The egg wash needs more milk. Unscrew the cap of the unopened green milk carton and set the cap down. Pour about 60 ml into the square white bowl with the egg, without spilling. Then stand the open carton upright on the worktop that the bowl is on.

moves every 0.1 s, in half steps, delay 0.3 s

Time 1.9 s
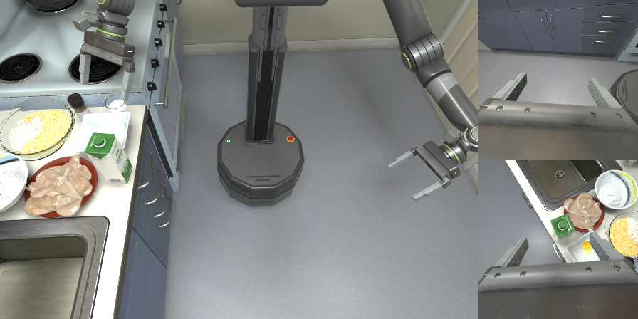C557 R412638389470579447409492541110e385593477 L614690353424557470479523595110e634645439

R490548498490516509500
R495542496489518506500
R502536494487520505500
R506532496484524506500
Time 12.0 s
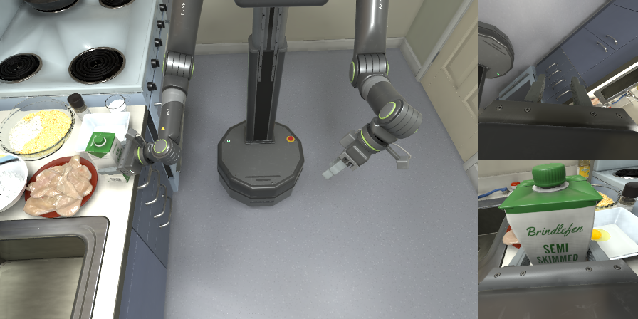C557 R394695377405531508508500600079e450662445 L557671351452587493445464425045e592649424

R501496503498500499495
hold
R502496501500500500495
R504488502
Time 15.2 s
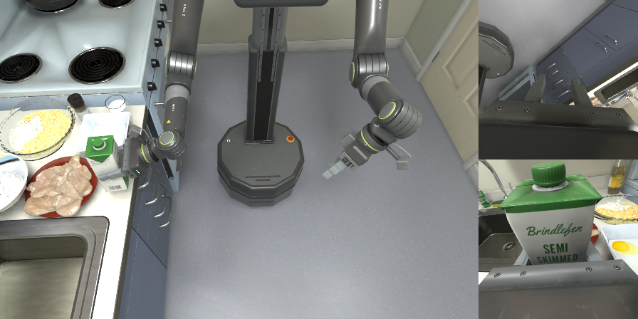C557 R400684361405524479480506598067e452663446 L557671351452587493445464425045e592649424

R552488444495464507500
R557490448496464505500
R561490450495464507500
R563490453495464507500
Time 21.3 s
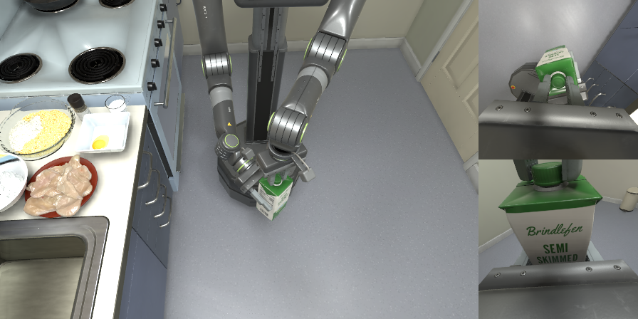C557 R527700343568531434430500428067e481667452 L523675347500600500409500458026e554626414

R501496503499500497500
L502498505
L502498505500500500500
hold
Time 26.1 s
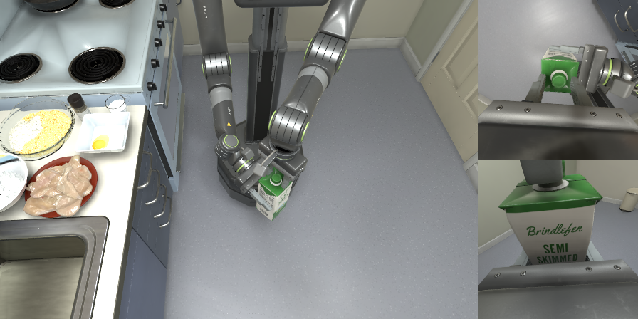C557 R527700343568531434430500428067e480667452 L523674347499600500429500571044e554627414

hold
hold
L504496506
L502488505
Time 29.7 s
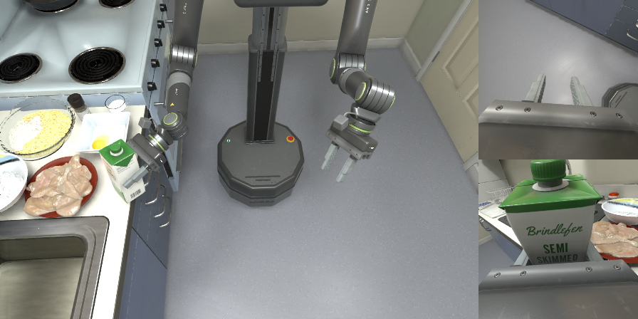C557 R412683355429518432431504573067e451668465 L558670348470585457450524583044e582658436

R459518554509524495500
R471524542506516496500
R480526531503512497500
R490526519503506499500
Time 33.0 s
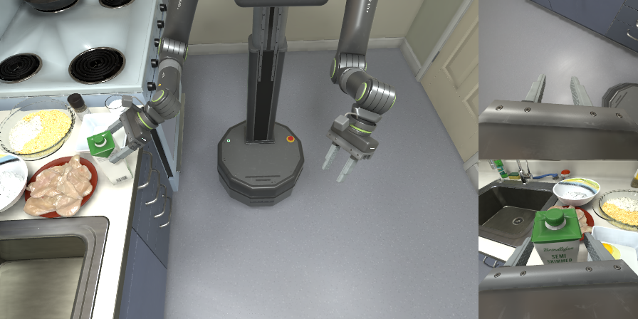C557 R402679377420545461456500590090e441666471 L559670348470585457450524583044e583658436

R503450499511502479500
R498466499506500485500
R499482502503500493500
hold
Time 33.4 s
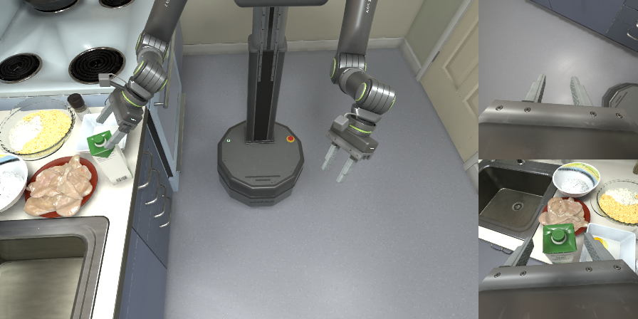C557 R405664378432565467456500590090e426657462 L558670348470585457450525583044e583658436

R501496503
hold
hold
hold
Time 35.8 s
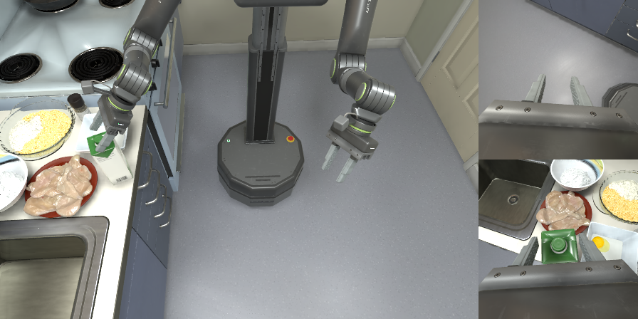C557 R399668375437571469457500590072e420652461 L559670348470585457450524583044e583658436

hold
R504498502499500502497
hold
R501498503500500500497
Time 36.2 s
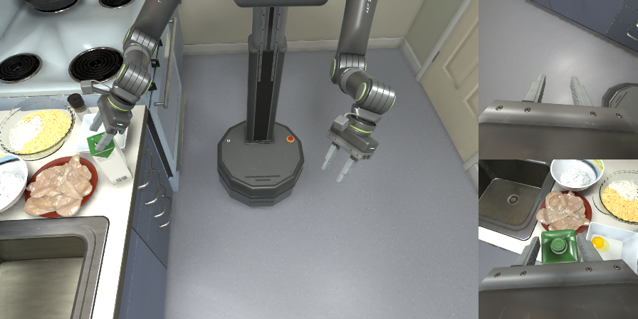C557 R399668375437571470457500590066e420652461 L559670348470585457450525583044e583658436

hold
R501498503500500500497
hold
R501496503500500500497
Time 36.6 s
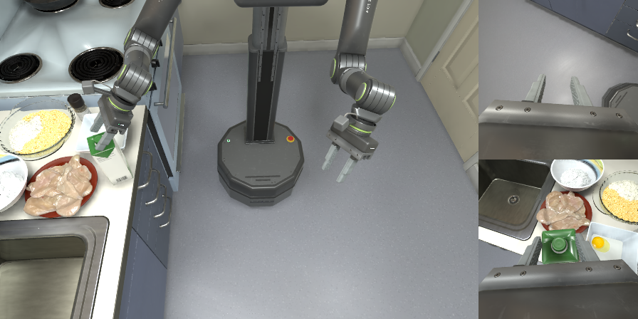C557 R399668375436571469457500590060e420653460 L559670348470585457450524583044e583658436

hold
R504498502500500500497
R504498502
R501498503500500500497
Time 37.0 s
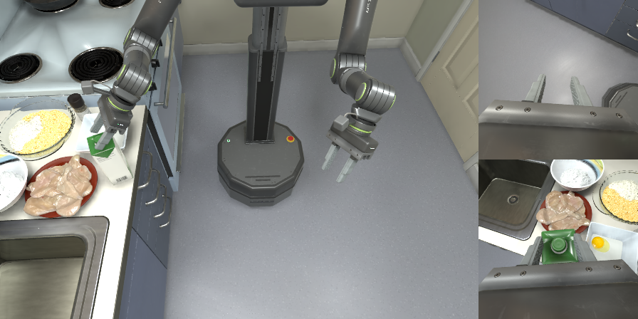C557 R399668375436571470457500590054e420652460 L559670348470585457450524583044e583658436

hold
R503498503499500502497
hold
R501496503500500500497
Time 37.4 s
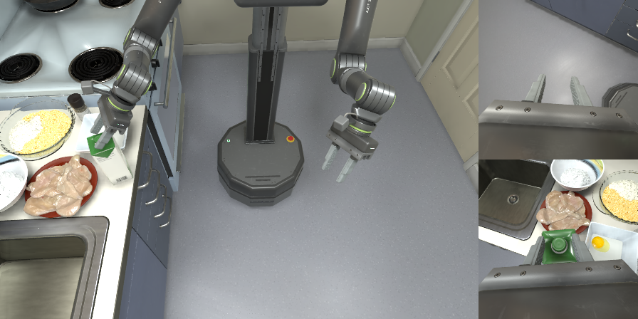C557 R399668375437571470457500590048e420652460 L559670348470585457450524583044e583658436

R501496503
R501498503500500500497
hold
R503498503500500500497
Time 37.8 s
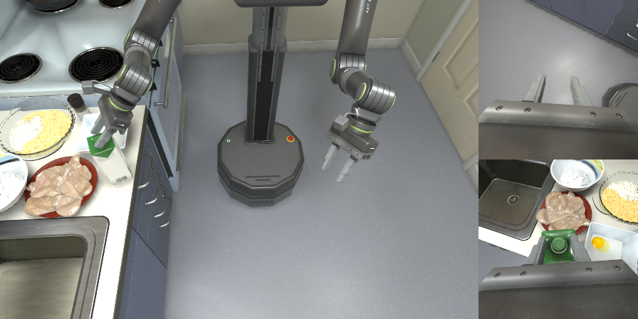C557 R399668375436571470457500590042e420653460 L559670348470585457450524583044e583658436

hold
R502498501498500499497
hold
R501496503500500500497
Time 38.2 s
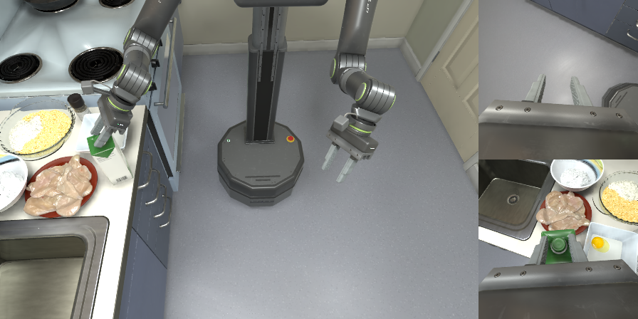C557 R399668375436571470457500590036e420653460 L559670348470585457450524583044e583658436

hold
R503496503499500502497
R503498503
R504498502500500500497
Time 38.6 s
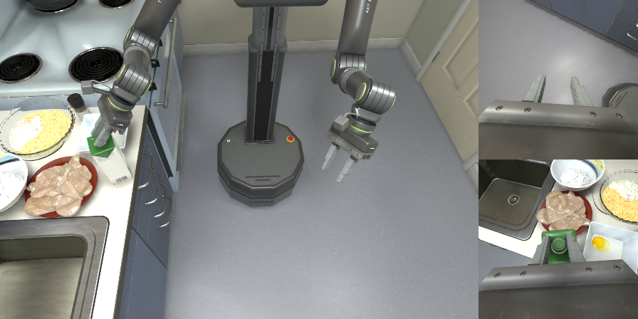C557 R399668375437571469457500590030e420652461 L559670348470585457450524583044e583658436

hold
R501496503
R501494503
R503488503
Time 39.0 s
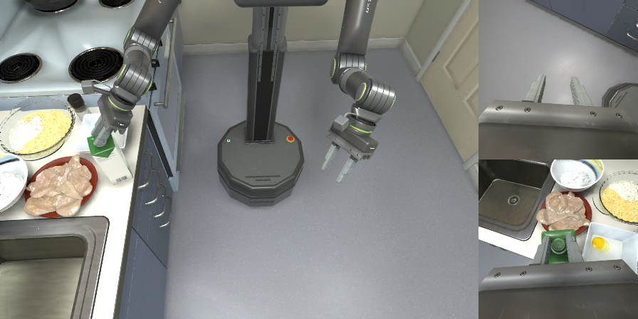C557 R399668375436571469457500590027e420653461 L559670348470585457450525583044e583658436

R504482502
R502480501
R501480503
R501484503
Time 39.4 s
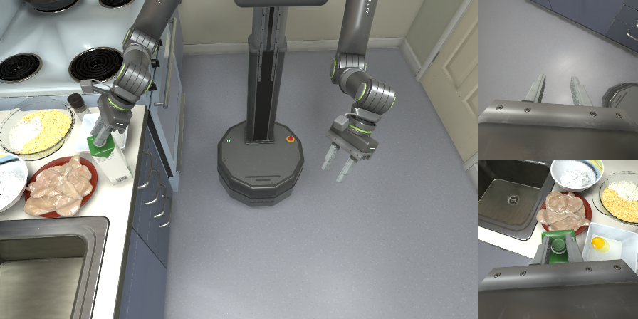C557 R399667375436571469457500590026e420652460 L559670348470585457450524583044e583658436

R501486503
hold
hold
hold
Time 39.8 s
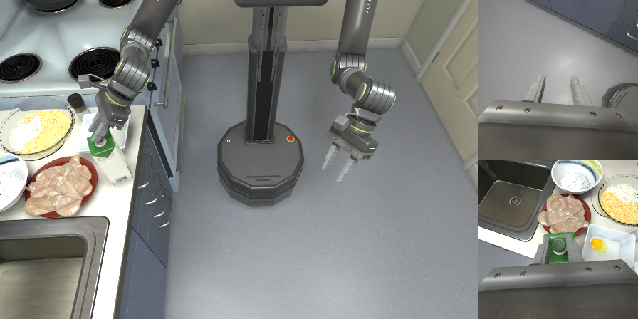C557 R399664375436571469457500590026e418650459 L559670348470585457450525583044e583658436

R512496492
R522496479
R533496464
R539498454
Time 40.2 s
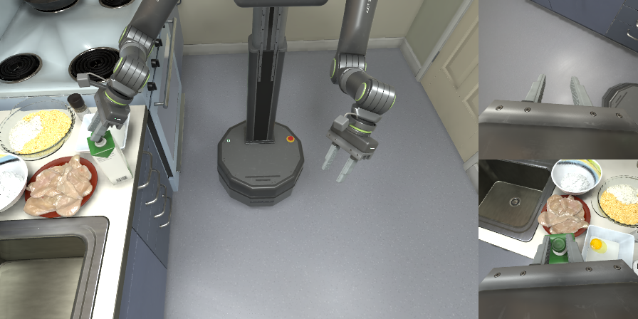C557 R399663375436571469457500590026e418650459 L559670348470585457450524583044e583658436

R539506445
R530518439
R516536437
R505550437
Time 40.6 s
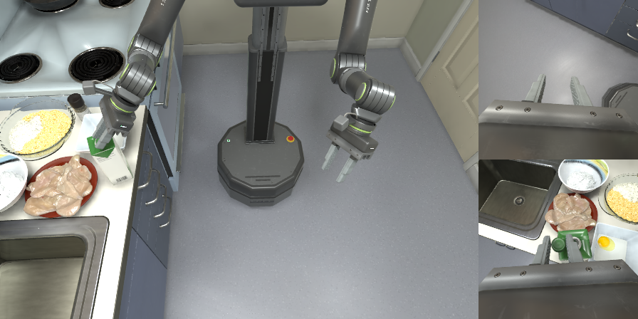C557 R405663367436571469457500590026e427653450 L559670348470585457450525583044e583658436

R495564441
R489572450
R488580462
R487582475
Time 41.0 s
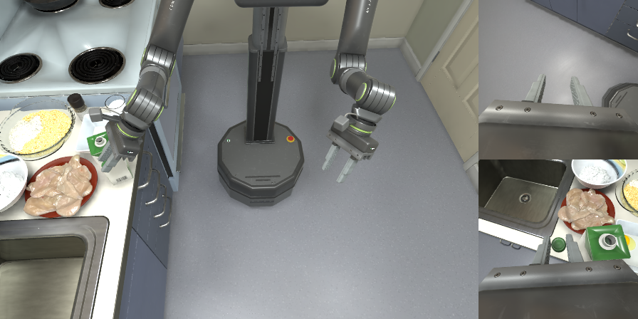C557 R409671353436571470457500590026e437654439 L559670348470585457450525583044e583658436

R487580490
R489574500
R493566506
R498556506
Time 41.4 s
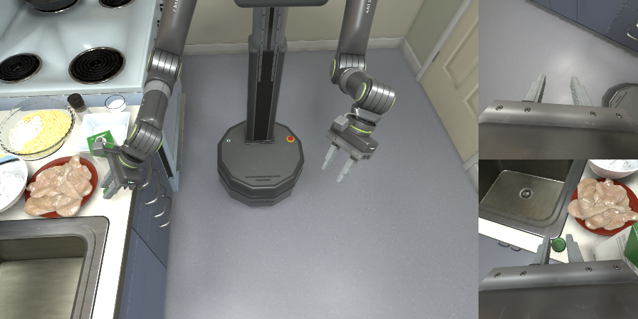C557 R406688343436571470457499590026e443653434 L559670348470585457450525583044e583658436

R500550504
R501544503
R500536504
R502528505
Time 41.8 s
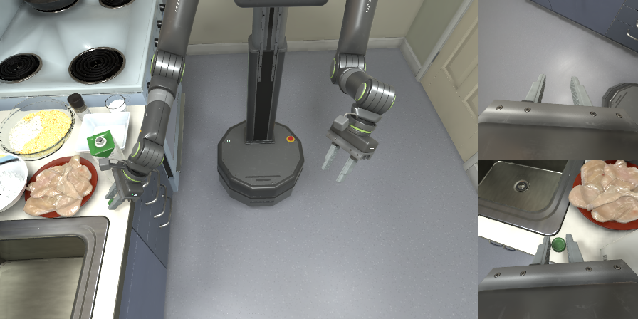C557 R404704343436571470457500590026e445653433 L559670348470585457450525583044e583658436

R503518503 L501498503
R503508503500500500510
R501502503
hold
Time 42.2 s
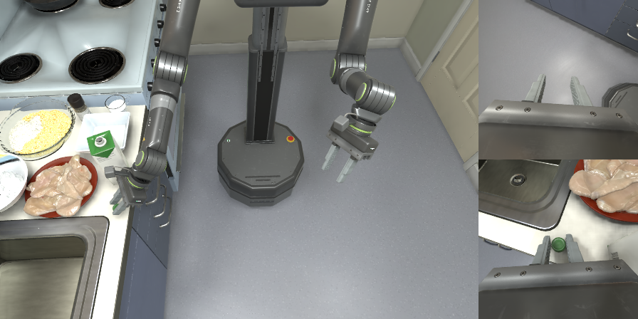C557 R404713343436571469457500590026e448653431 L559670348470585457450524583044e583658436

hold
hold
hold
hold
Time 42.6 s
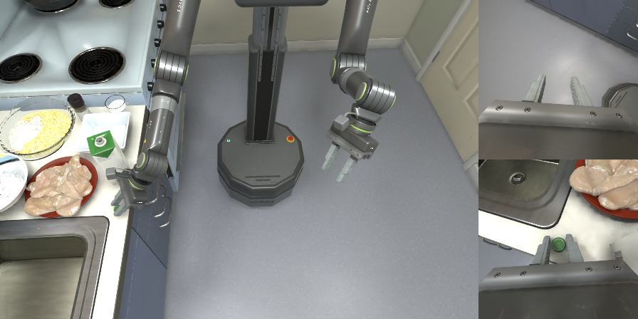C557 R404714343436571469457500590026e448652430 L559670348470585457450525583044e583658436

hold
hold
hold
hold
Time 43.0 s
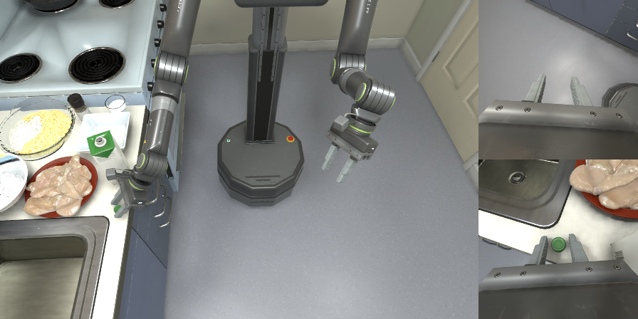C557 R404715343436571469457500590036e448652429 L558670348470585457450524583044e582658436

hold
hold
R502494505
hold
hold
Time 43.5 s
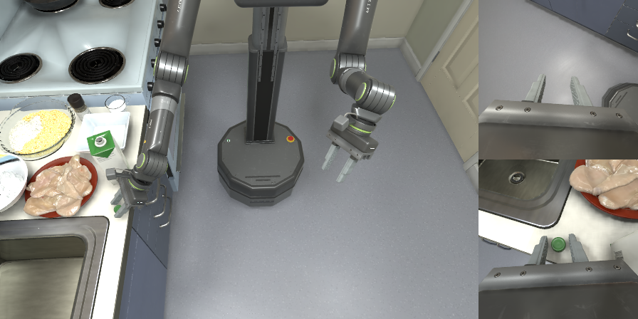C557 R404714343436571469457500590036e448652430 L559670348470585457450525583044e583658436

hold
R502486501
R502472501
R503458503
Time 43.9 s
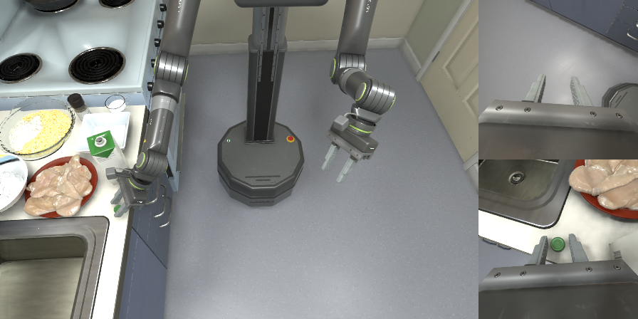C557 R404714344436571470457500590036e448652430 L559670348470585457450524583044e582658436

R508448506499500502540
R520446509498500504540
R536450513497500507540
R554454521493500510540
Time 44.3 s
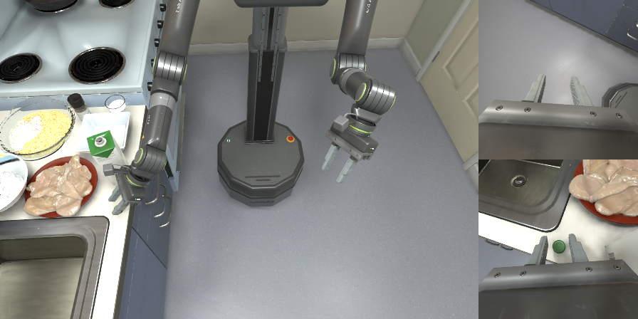C557 R404708343436571469457500590036e447653432 L558670348470585457450524583044e583658436

R567460531492500514540
R568460544491500520533
R563460557490500524500
R545460569488500523500
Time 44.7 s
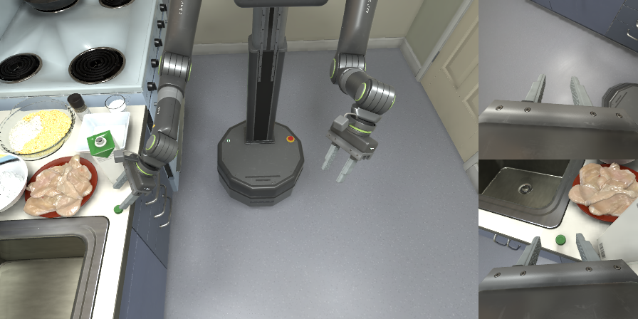C557 R413697347432566467456500590069e449658438 L559670348470585457450524583044e583658436

R525460578488502523500
R505462585490502524500
R489464587491500522500
R475468583491500520500
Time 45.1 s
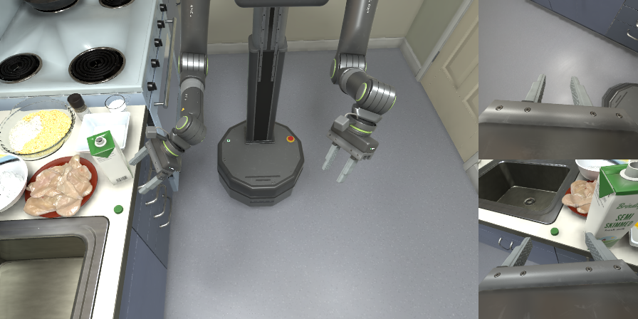C557 R425689360423551462456501590095e461666451 L559670348470585457450524583044e583658436

R470474574493500517500
R473480558495500513500
R479486539496500509500
R490492519
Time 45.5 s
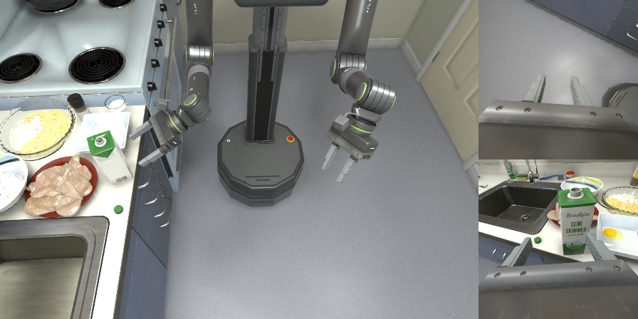C557 R422682378416536459457500590095e465671471 L559670348470585457450524583044e583658436

hold
R501498503
hold
hold
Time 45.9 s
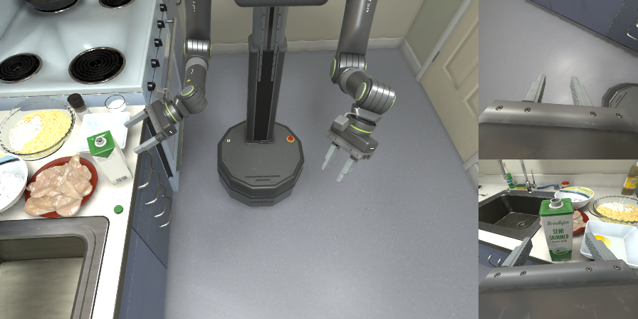C557 R418679385415531458456500590095e462672480 L559670348470585457450524583044e583658436

hold
R502500501
R500500500
hold
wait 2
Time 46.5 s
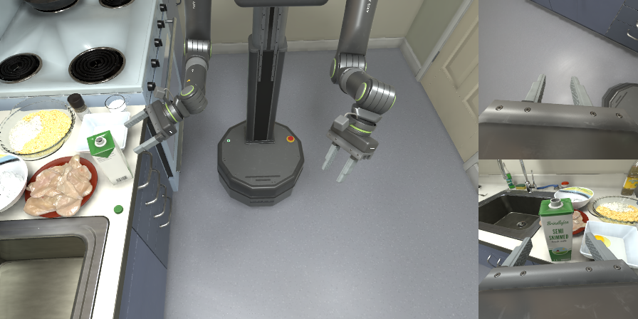C557 R418679385414531459456500590095e462672480 L559670348470585457450525583044e583658436

R496510500
R488524497
R478536491
R467542486
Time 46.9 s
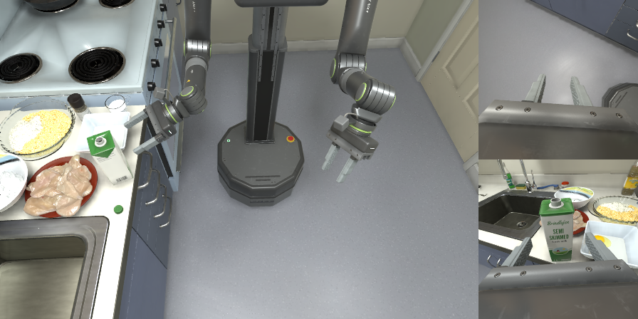C557 R418680384414531459456500590095e462672480 L559670348470585457450524583044e583658436

R458540482
R452536480
R451526477
R453518478
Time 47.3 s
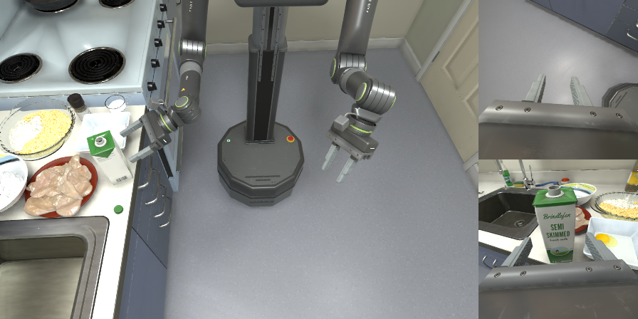C557 R411688382414531459456500590095e458671478 L559670348470585457450524583044e583658436

R458514480
R467510486
R478506491
R485502494
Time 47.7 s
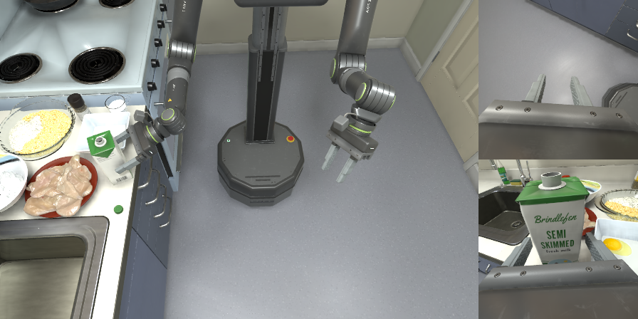C557 R400694376414531459456500590095e449669473 L559670348470585457450525583044e583658436

R494500499
hold
R501498503
R502498501500500500495
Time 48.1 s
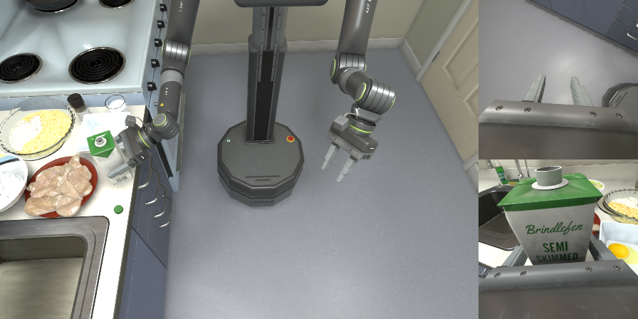C557 R395696374414531459456500590095e445667469 L558670348470585457450524583044e583658436

hold
hold
R503498503500500500495
R503498503500500500495
R501496503500500500495
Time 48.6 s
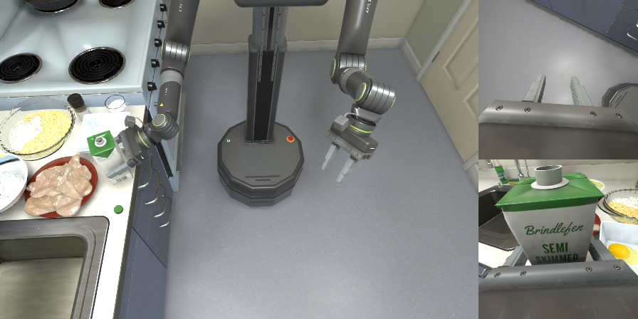C557 R395696374414531459456500590090e444667469 L559670348470585457450524583044e583658436

R501496503500500500495
R501498503500500500495
R501498503499500502495
R502498501497500501495
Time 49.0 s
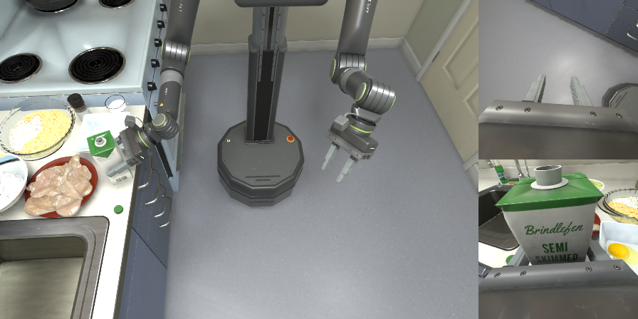C557 R395696374414531459456500590080e444667469 L559670348470585457450524583044e583658436

R504498502498500499495
R504496502500500500495
R501496503500500500495
hold
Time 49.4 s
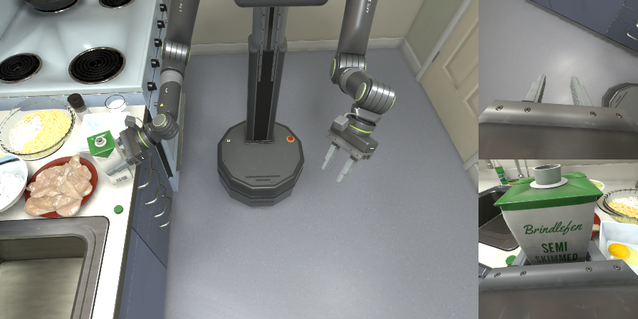C557 R395696374414531458456500590070e445667469 L559670348470585457450524583044e583658436

R501496503500500500495
hold
hold
R501486503
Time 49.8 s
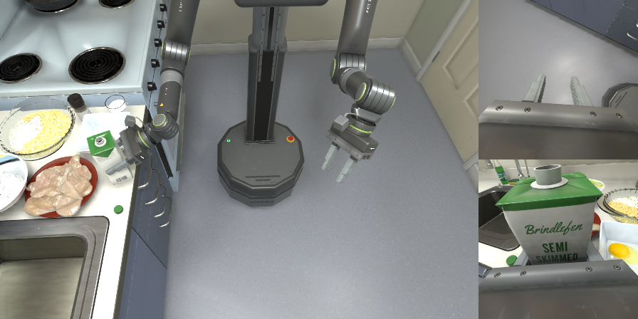C557 R395696374414531458456500590067e444667469 L559670348470585457450524583044e583658436

R503476503
R504462502
R504456502
R504456502
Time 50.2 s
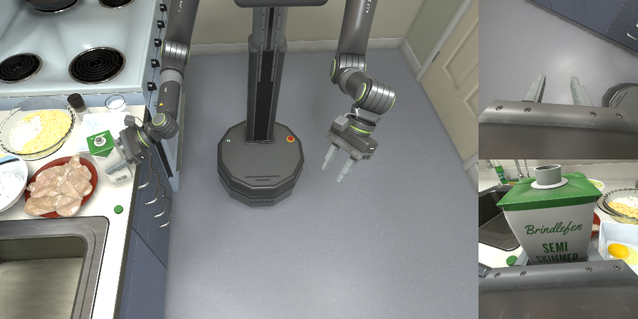C557 R395695374415531459456500590067e444667469 L558670348470585457450524583044e583658436

R503466503
R501480503
hold
hold
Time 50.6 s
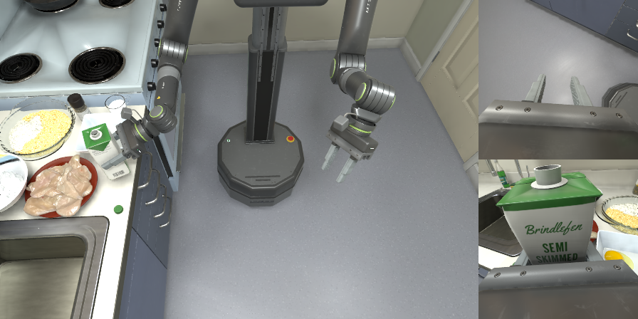C557 R395687374415531459456500590067e442666470 L558670348470585457450524583044e583658436

R504494502
hold
hold
hold
